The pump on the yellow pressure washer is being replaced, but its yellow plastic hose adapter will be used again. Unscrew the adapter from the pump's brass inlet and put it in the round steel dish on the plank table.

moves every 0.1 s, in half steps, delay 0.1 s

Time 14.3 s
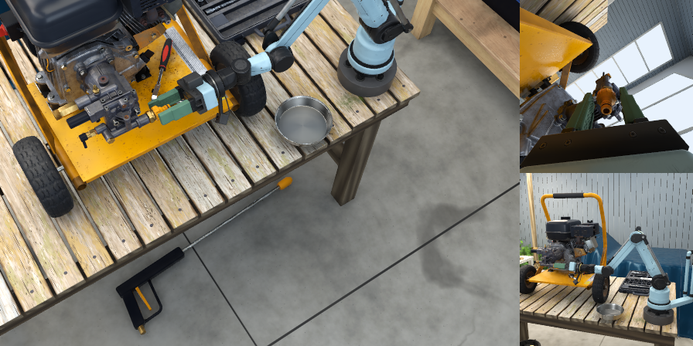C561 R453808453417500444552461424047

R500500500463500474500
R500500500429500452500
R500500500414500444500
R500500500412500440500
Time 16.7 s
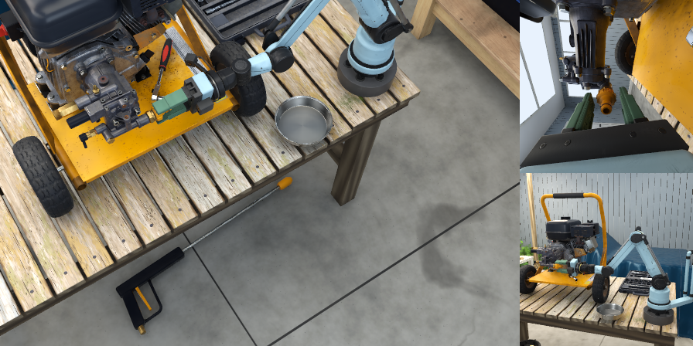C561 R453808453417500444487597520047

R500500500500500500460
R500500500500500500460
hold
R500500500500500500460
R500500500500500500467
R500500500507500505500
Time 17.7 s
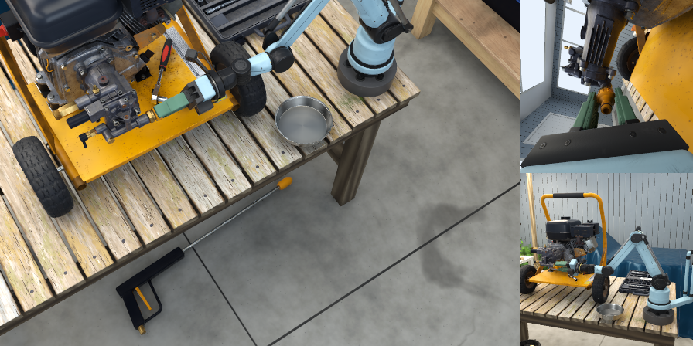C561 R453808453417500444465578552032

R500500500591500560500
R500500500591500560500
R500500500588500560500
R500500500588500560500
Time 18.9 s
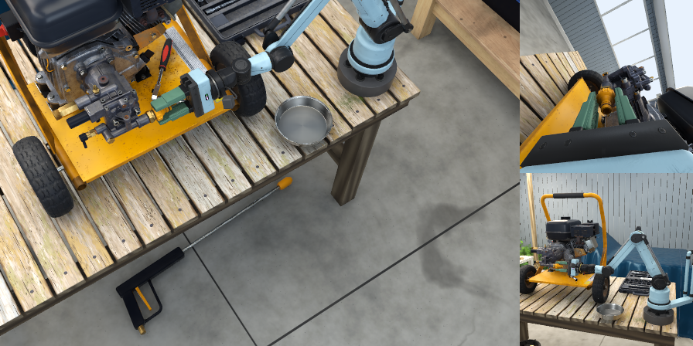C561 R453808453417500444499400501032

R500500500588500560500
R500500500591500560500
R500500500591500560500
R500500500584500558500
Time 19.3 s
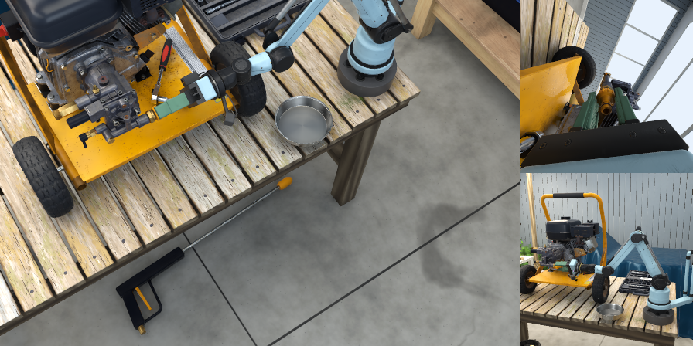C561 R453808453417500444539429441032

R500500500552500535500
hold
hold
R500500500500500500500
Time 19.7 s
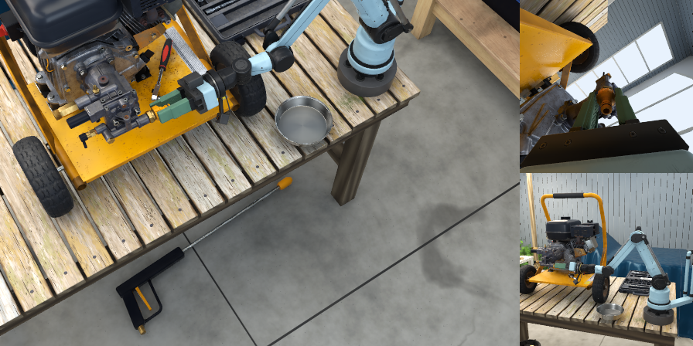C561 R453808453417500444551461424032

hold
hold
R500500500500500500515
hold
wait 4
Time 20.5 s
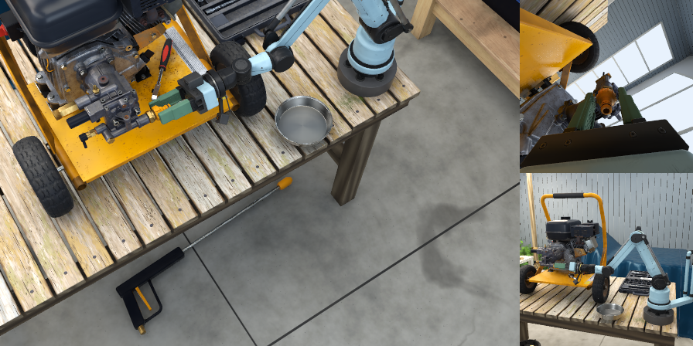C561 R453808453417500444551461424047

R500500500495500497500
R500500500464500475500
R500500500429500452500
R500500500413500442500
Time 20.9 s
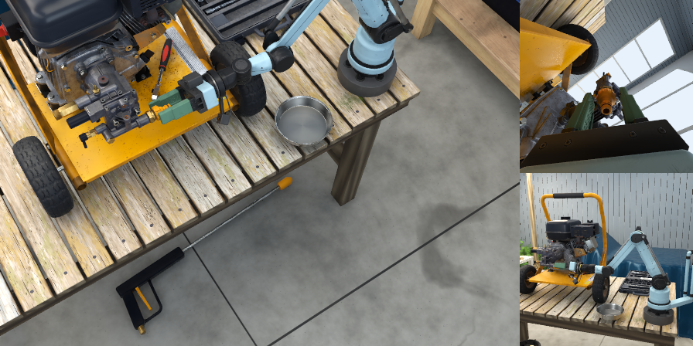C561 R453808453417500444545441433047

R500500500410500442500
R500500500412500440500
R500500500412500440500
R500500500409500440500
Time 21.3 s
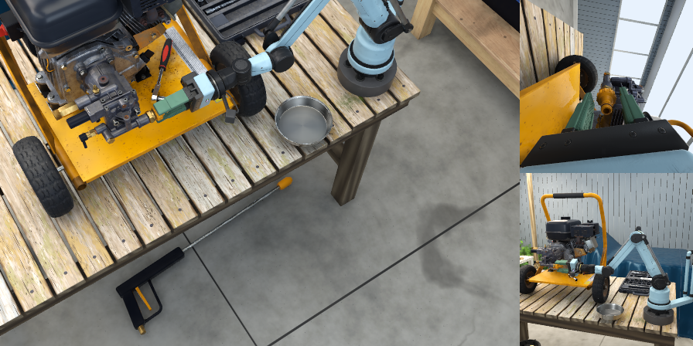C561 R453808453417500444507401489047

R500502500410500442500
R500500500412500440500
R500500500411500439500
R500500500411500439500
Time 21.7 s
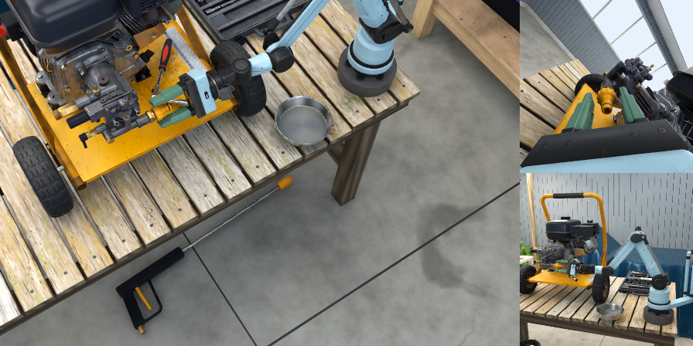C561 R453808453417500444465422552047

R500500500409500440500
R500500500409500440500
R500500500409500440500
R500500500412500440500
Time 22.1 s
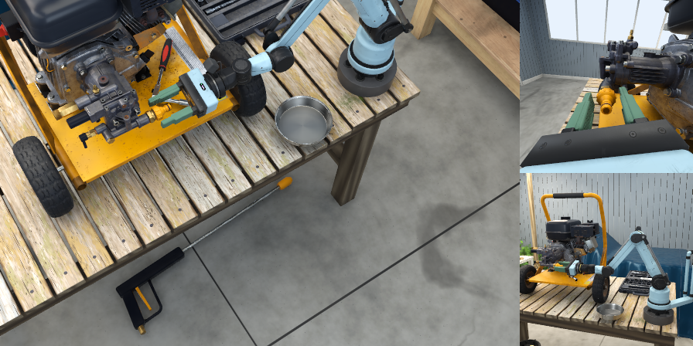C561 R453808453417500444444493583047

R500500500412500440500
R500500500412500440500
R500500500409500440500
R500500500409500440500
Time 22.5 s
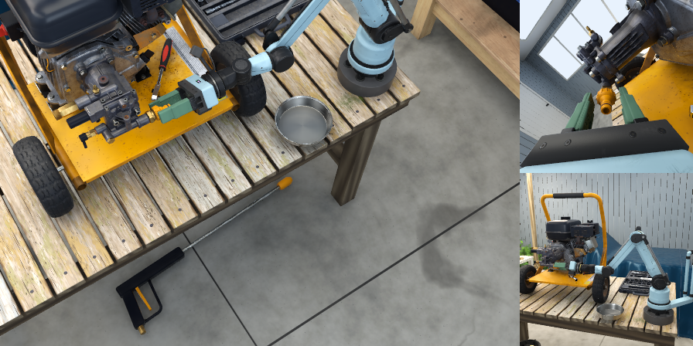C561 R453808453417500444459567561047

R500500500417500444500
R500500500451500465500
R500500500481500487500
hold
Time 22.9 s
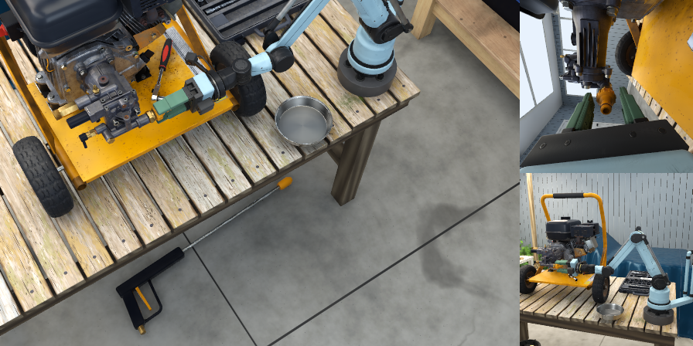C561 R453808453417500444486597520047

R500500500500500500460
R500500500501500502460
R500500500501500502460
hold
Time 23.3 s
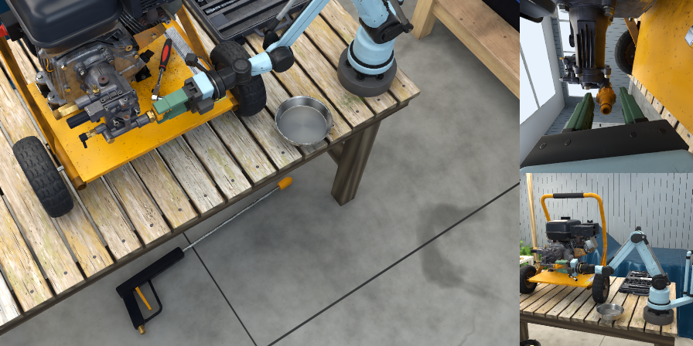C561 R453808453417500444486597520047

R500500500500500500460
R500500500500500500466
R500500500505500503500
R500500500538500523500
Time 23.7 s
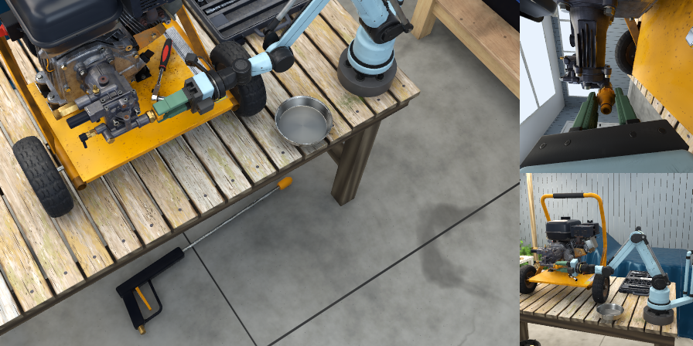C561 R453808453417500444486597520033

R500500500572500547500
R500500500587500558500
R500500500591500560500
R500500500588500560500
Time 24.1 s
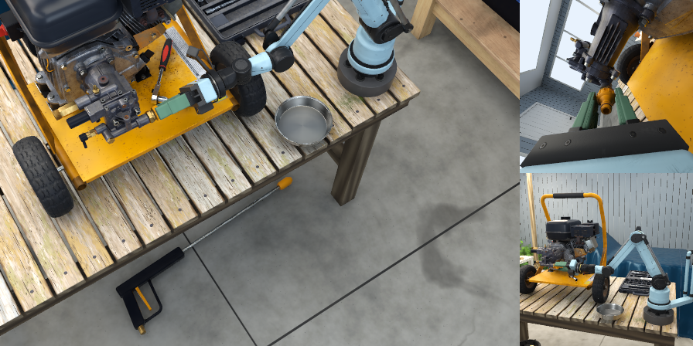C561 R453808453417500444457564564033

R500500500589500561500
R500500500588500560500
R500500500588500560500
R500500500591500560500
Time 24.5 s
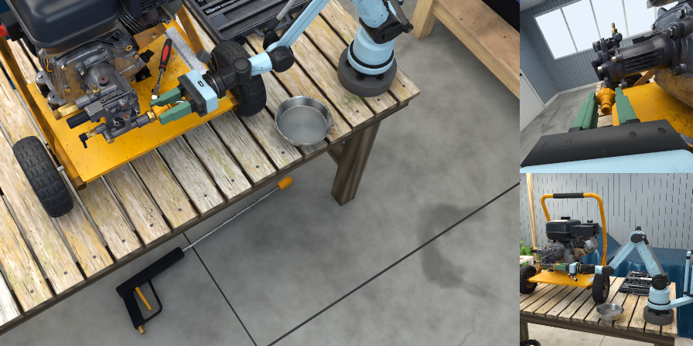C561 R453808454417500444444488582033

R500500500589500561500
R500500500588500560500
R500500500591500560500
R500500500588500560500
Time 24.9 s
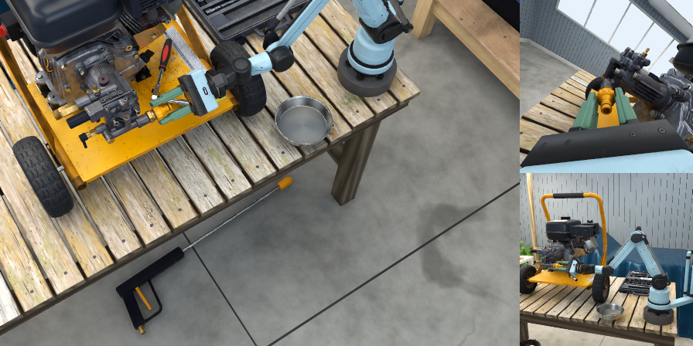C561 R453808454417500444467419549033

R500500500588500560500
R500500500589500561500
R500500500588500560500
R500500500590500558500
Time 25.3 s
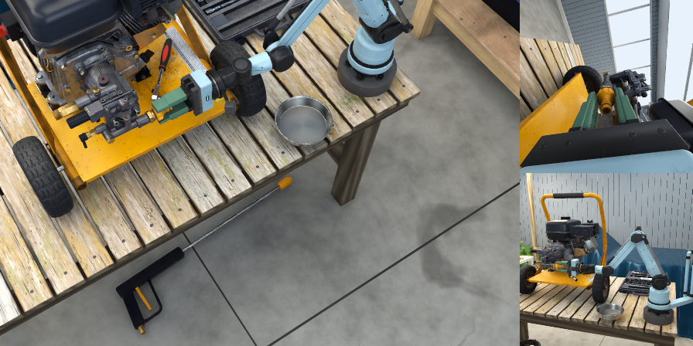C561 R453808454417500444510402486033

R500500500591500560500
R500500500589500561500
R500502500583500556514
R500502500552500535500
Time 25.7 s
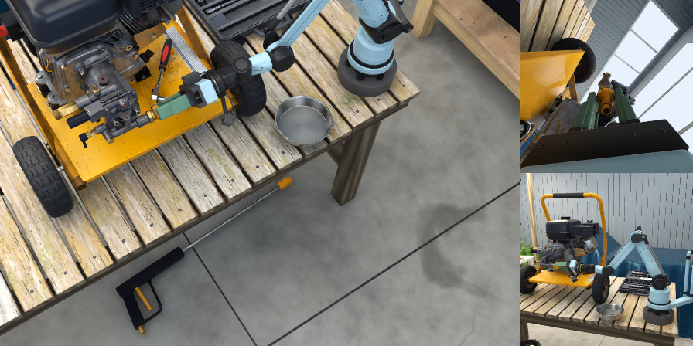C561 R453808454417500444547444431033

hold
hold
R500500500500500500500
hold
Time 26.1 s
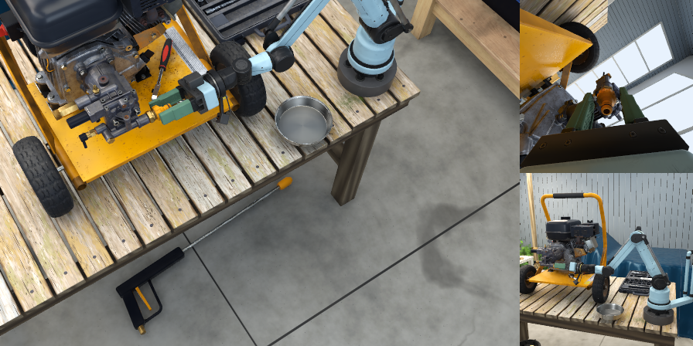C561 R453808454417500444552461424047

R500500500495500497500
R500500500463500474500
R500500500429500452500
R500500500413500442500
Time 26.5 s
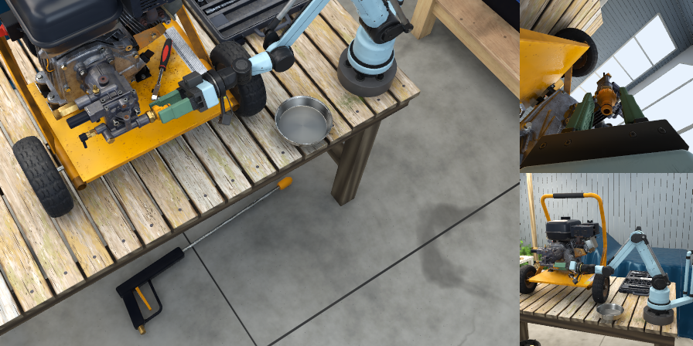C561 R453808454417500444542433438047

R500500500409500440500
R500500500412500440500
R500500500412500440500
R500500500409500440500
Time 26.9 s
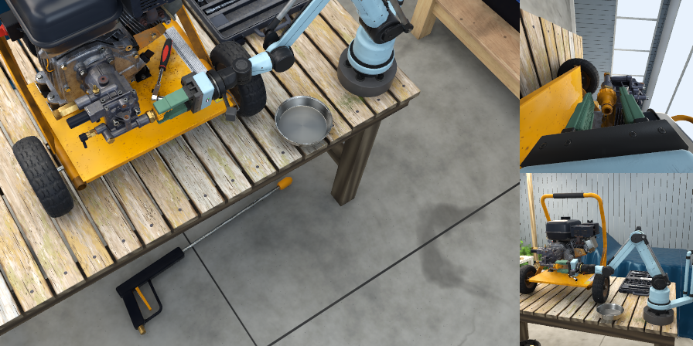C561 R453808454417500444501400498047

R500500500410500442500
R500500500412500440500
R500500500412500440500
R500498500411500439500
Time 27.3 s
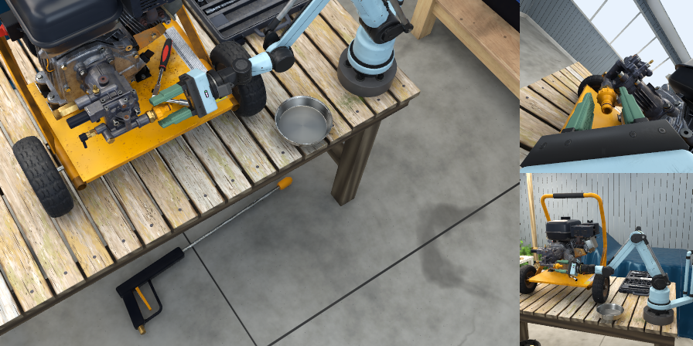C561 R453808454417500444461429559047

R500500500409500440500
R500500500409500440500
R500500500411500439500
R500500500411500439500
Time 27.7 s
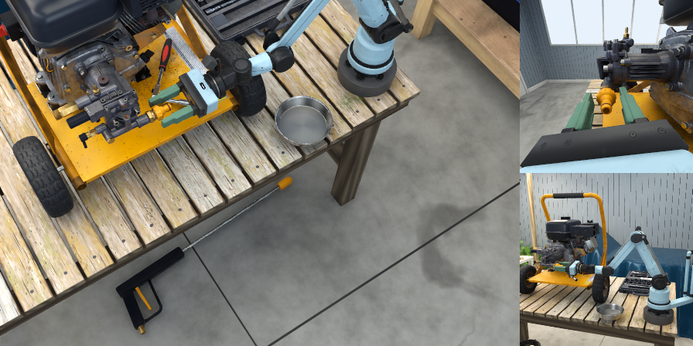C561 R453808454417500444444503583047

R500500500410500442500
R500500500410500442500
R500500500411500439500
R500500500412500440500
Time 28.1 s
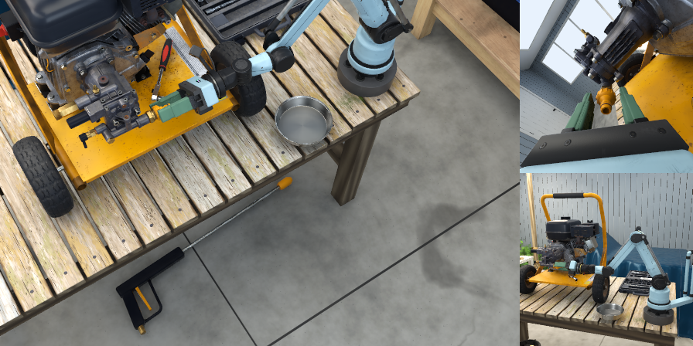C561 R453808454417500444463575555047

R500500500417500444500
R500500500448500465500
hold
hold
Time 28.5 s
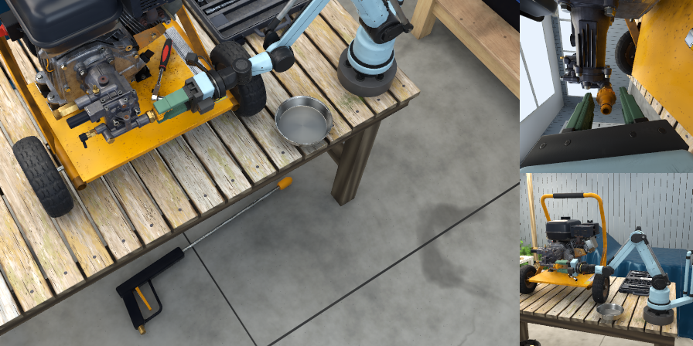C561 R453808454417500444486597520047

R500500500500500500460
R500500500500500500460
R500500500500500500460
R500500500500500500460
R500500500500500500468
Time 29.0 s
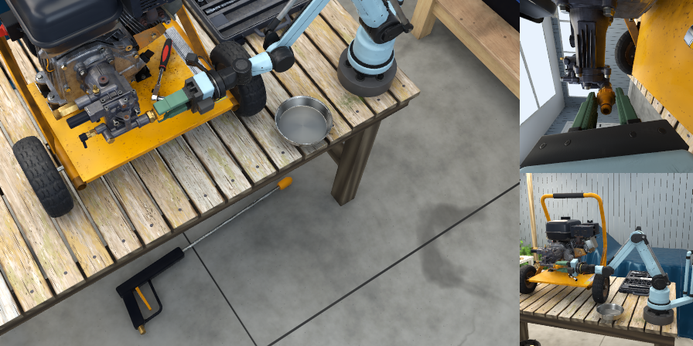C561 R453808454417500444487597520032

hold
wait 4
R500500500539500525500
R500500500576500551500
R500500500588500560500
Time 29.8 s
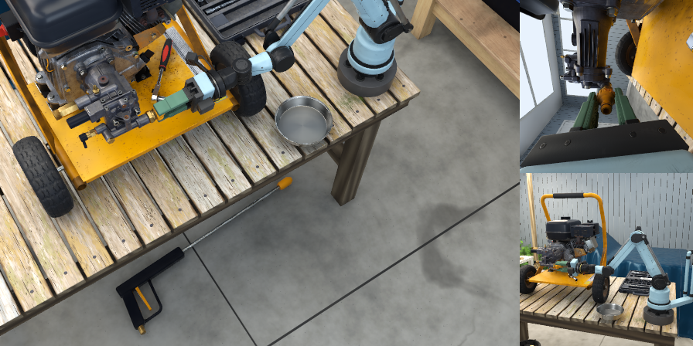C561 R453808454417500444474589538032

R500500500590500558500
R500502500591500560500
R500502500591500560500
R500502500590500558500
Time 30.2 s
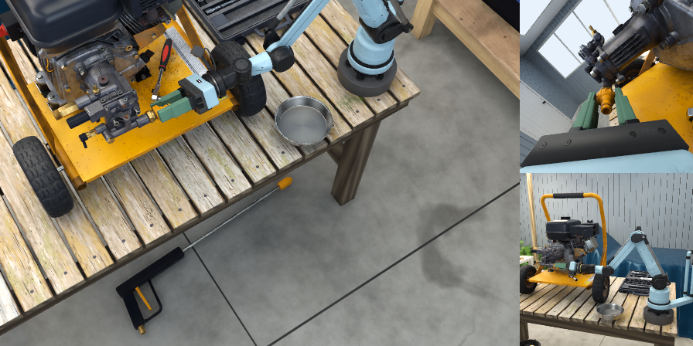C561 R453808454417500444446528580032

R500502500590500558500
R500502500591500560500
R500502500591500560500
R500502500591500560500
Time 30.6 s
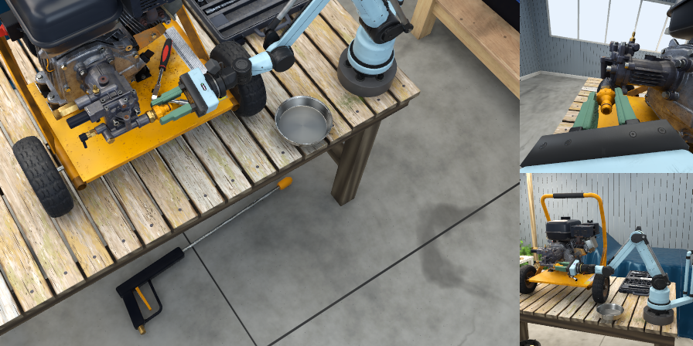C561 R453808454417500444452450572032

R500502500591502560500
R500502500591502560500
R500500500591500560500
R500500500591500560500
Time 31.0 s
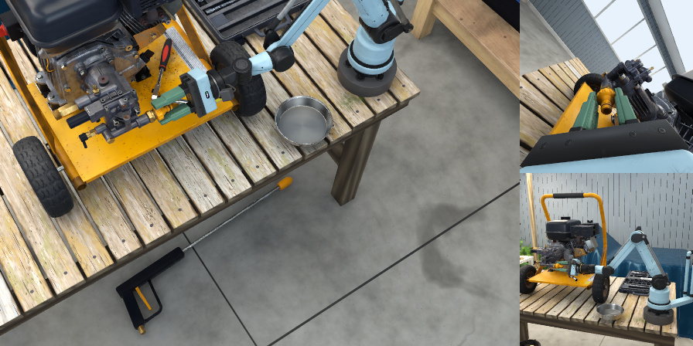C561 R453808454417500444487403519032

R500500500589500561500
R500500500589500561500
R500500500591500560500
R500500500588500560500
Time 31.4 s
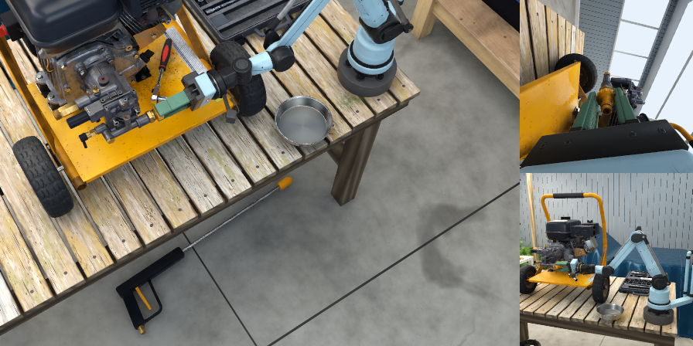C561 R453808454417500444531417454032

R500500500583500556515
R500500500552500535500
R500500500519500513500
hold
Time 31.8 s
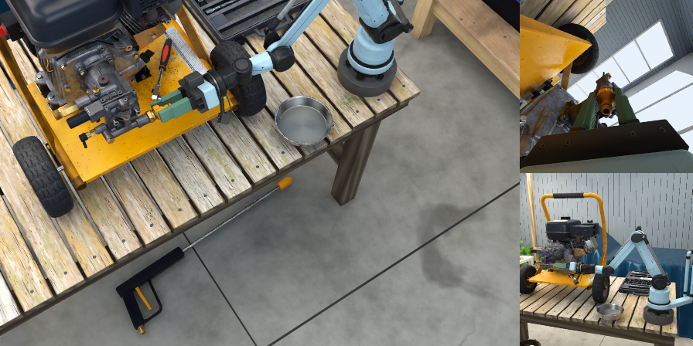C561 R453808454417500444551460424032

hold
hold
R500500500493500495500
R500500500463500474500
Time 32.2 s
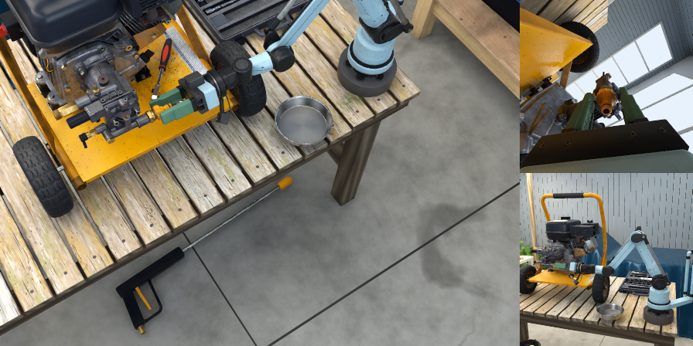C561 R453808454417500444551460424047

R500500500429500452500
R500500500414500444500
R500500500412500440500
R500500500411500439500
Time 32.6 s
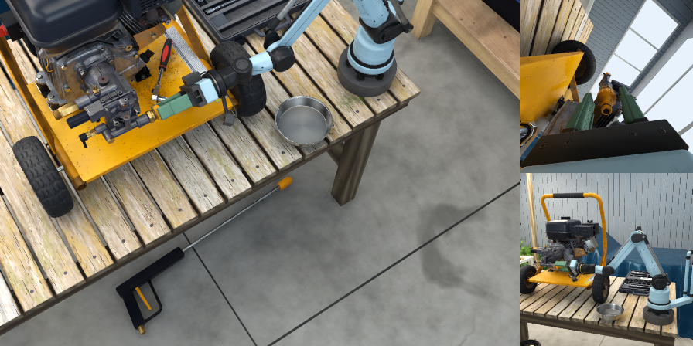C561 R453808454417500444529414457047

R500500500409500440500
R500500500409500440500
R500500500411500439500
R500500500411500439500
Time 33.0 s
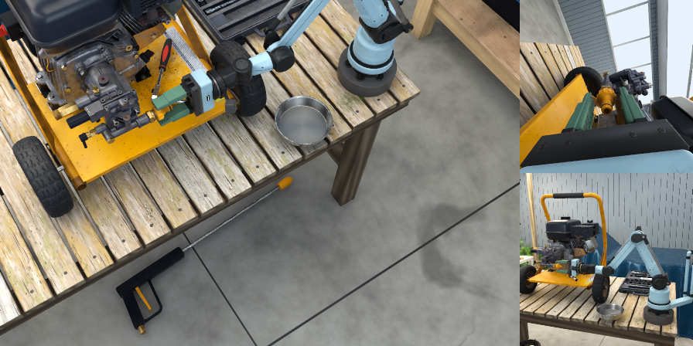C561 R453808454417500444485404523047

R500500500410500442500
R500500500409500440500
R500500500412500440500
R500500500412500440500
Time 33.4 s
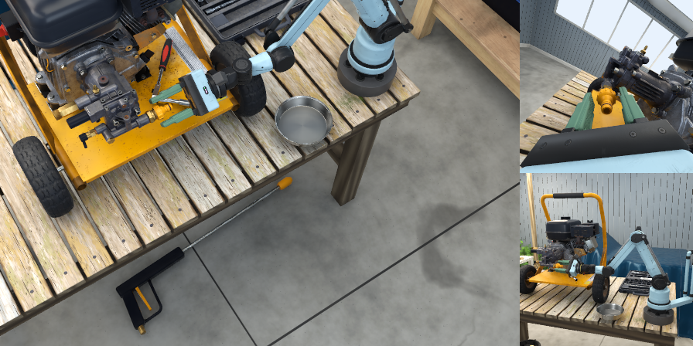C561 R453808454417500444450454574047

R500500500411500439500
R500500500412500440500
R500500500412500440500
R500500500412500440500
